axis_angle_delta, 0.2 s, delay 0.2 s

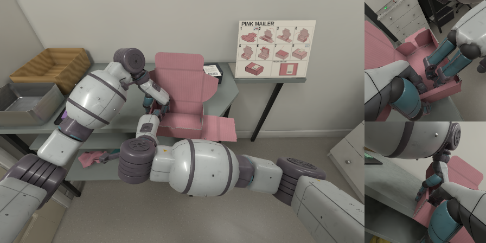R 644 113 30, 44 -4 -90, 89 -8 44, 108, tips 22 -6 154, 30 121 155, 6 122 154. L 756 120 24, 1 24 -97, -3 97 24, 7, tips 20 -42 153, 30 -67 154, 6 -71 153. Base. Head 0 46. Camera 229 0 527, 70 0 -72, 0 -100 0

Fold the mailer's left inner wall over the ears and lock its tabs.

right position: 0.1 0.0 0.7; rotation: -0.36 0.68 0.64 0.3; gripper: 10.8; thumb: 0.0 0.0 0.0; index: 0.1 0.0 0.0; middle: 0.0 0.0 0.0
left position: 0.0 0.0 -0.2; rotation: 0.38 0.88 0.27 0.1; gripper: 0.0; thumb: 0.1 -0.7 -0.2; index: 0.0 0.3 -0.1; middle: 0.0 0.1 0.0
base: 0.0 0.0 0.0
head: 0.1 -0.1
